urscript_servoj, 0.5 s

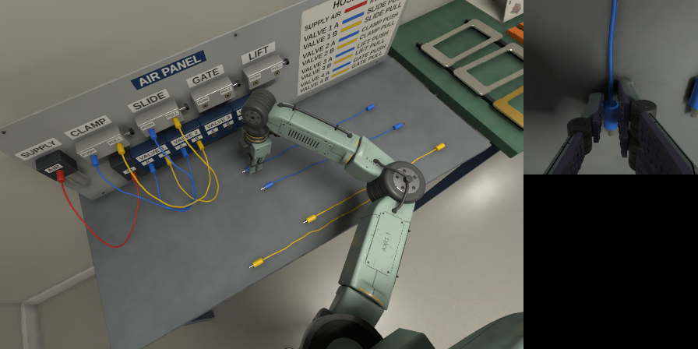R joints 62 90 -78 98 100 -96 -52, 728 -79 21, 0 18 -98, -100 1 0, 13. Torso joints 600. Base. Camera 338 38 753, 42 -15 -89, -48 -88 -8
servoj([1.0833, 1.5686, -1.3528, 1.7157, 1.7444, -1.6809, -0.9030])
rq_move(228)
set_torso([0.600])
set_base([0.000, 0.000, 0.0000])

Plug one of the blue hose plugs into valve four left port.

servoj([1.0967, 1.6560, -1.3214, 1.7256, 1.7816, -1.6827, -0.5606])
rq_move(255)
set_base([0.000, 0.000, -0.0002])
